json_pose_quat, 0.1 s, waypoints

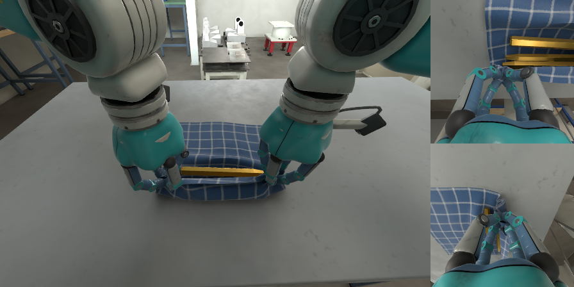R 327 -75 934, -1 1 -100, -78 63 1, 1, tips 0 -7 124, 6 0 125, 0 8 127, -9 0 126. L 300 105 933, -1 0 -100, 78 -62 -1, 4, tips 0 9 120, 8 0 119, 0 -8 119, -6 0 118. Base. Head 6 45. Camera 157 8 1168, 70 7 -71, 10 -99 0
{"right": {"position": [0.327, -0.075, 0.934], "rotation": [0.003, 0.433, -0.901, -0.006], "gripper": 0.001, "thumb": [0.000, -0.007, 0.124], "index": [0.006, 0.000, 0.125], "middle": [0.000, 0.008, 0.127], "ring": [-0.009, 0.000, 0.126]}, "left": {"position": [0.300, 0.105, 0.933], "rotation": [0.003, -0.900, -0.436, 0.003], "gripper": 0.004, "thumb": [0.000, 0.009, 0.120], "index": [0.008, 0.000, 0.119], "middle": [0.000, -0.008, 0.119], "ring": [-0.006, 0.000, 0.118]}, "base": [0.000, 0.000, 0.000], "head": [0.105, 0.784]}

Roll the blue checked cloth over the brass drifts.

{"right": {"position": [0.385, -0.069, 0.924], "rotation": [0.004, 0.435, -0.901, -0.004], "gripper": 0.000, "thumb": [0.000, 0.021, 0.102], "index": [-0.032, 0.000, 0.088], "middle": [0.000, -0.036, 0.087], "ring": [0.031, 0.000, 0.088]}, "left": {"position": [0.359, 0.111, 0.923], "rotation": [0.003, -0.899, -0.438, 0.002], "gripper": 0.000, "thumb": [0.000, -0.008, 0.107], "index": [-0.018, 0.000, 0.098], "middle": [0.000, 0.017, 0.099], "ring": [0.016, 0.000, 0.100]}, "head": [0.095, 0.784]}
